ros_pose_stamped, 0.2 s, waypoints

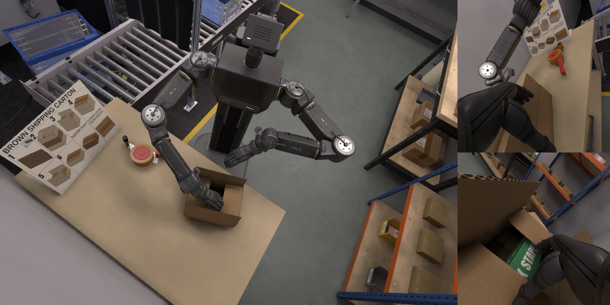R 537 -3 881, 1 0 -100, -2 100 0, 81, tips 12 -13 101, 18 90 104, 3 90 105, -11 92 101, -23 86 86. L 356 55 979, 4 -6 -100, -53 85 -7, 81, tips 13 11 103, 17 -89 104, 3 -89 106, -10 -90 102, -23 -87 86. Base. Camera 898 -32 1972, -50 4 -87, -23 96 18
right_pose: {position: {x: 0.5366, y: -0.0029, z: 0.8808}, orientation: {x: -0.010, y: 1.000, z: -0.002, w: 0.003}}
right_gripper: {position: 0.0806}
right_thumb: {thumb_x: 0.0120, thumb_y: -0.0128, thumb_z: 0.1012}
right_index: {index_x: 0.0177, index_y: 0.0900, index_z: 0.1038}
right_middle: {middle_x: 0.0033, middle_y: 0.0896, middle_z: 0.1054}
right_ring: {ring_x: -0.0106, ring_y: 0.0917, ring_z: 0.1012}
right_little: {little_x: -0.0228, little_y: 0.0860, little_z: 0.0865}
left_pose: {position: {x: 0.3558, y: 0.0554, z: 0.9795}, orientation: {x: -0.274, y: 0.961, z: -0.036, w: 0.011}}
left_gripper: {position: 0.0806}
left_thumb: {thumb_x: 0.0130, thumb_y: 0.0107, thumb_z: 0.1031}
left_index: {index_x: 0.0174, index_y: -0.0888, index_z: 0.1042}
left_middle: {middle_x: 0.0032, middle_y: -0.0890, middle_z: 0.1056}
left_ring: {ring_x: -0.0104, ring_y: -0.0900, ring_z: 0.1023}
left_little: {little_x: -0.0232, little_y: -0.0875, little_z: 0.0859}
base: {forward: 0.0000, left: 0.0000, turn_left: 0.000}

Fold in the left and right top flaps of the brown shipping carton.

right_pose: {position: {x: 0.5365, y: -0.0022, z: 0.8790}, orientation: {x: -0.011, y: 1.000, z: -0.001, w: 0.002}}
right_thumb: {thumb_x: 0.0140, thumb_y: -0.0148, thumb_z: 0.1002}
right_index: {index_x: 0.0177, index_y: 0.0935, index_z: 0.1028}
right_middle: {middle_x: 0.0032, middle_y: 0.0959, middle_z: 0.1039}
right_ring: {ring_x: -0.0106, ring_y: 0.0917, ring_z: 0.1020}
right_little: {little_x: -0.0228, little_y: 0.0856, little_z: 0.0865}
left_pose: {position: {x: 0.3536, y: 0.0536, z: 0.9771}, orientation: {x: -0.277, y: 0.960, z: -0.036, w: 0.010}}
left_middle: {middle_x: 0.0032, middle_y: -0.0886, middle_z: 0.1054}
left_little: {little_x: -0.0232, little_y: -0.0874, little_z: 0.0859}
base: {forward: 0.0001, left: -0.0001, turn_left: 0.000}
